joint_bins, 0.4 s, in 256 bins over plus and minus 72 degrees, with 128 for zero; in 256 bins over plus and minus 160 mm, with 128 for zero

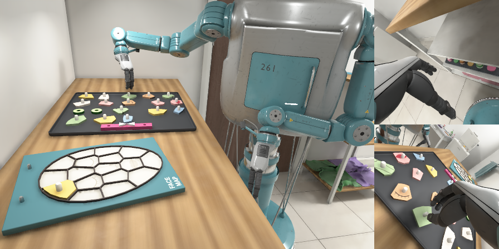R joints -50 34 85 76 98 -107 -103, 21 -627 863, 0 0 -100, 76 64 0, 18, tips 15 30 124, 24 63 125, 6 63 125. L joints 13 9 -72 109 -22 -92 70, 269 -21 681, -13 0 -99, -99 0 13, 96, tips 15 12 123, 21 -106 124, 4 -106 125. Torso joints 264. Base. Camera 975 -53 1181, -87 -26 -42, -31 95 6

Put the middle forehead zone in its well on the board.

132 127 122 124 124 132 123 46 128 129 128 128 126 128 128 127 128 128 128 128 128 128 128 128 255 128 128 128 128 128 128 128 128 128 128 128 128 128
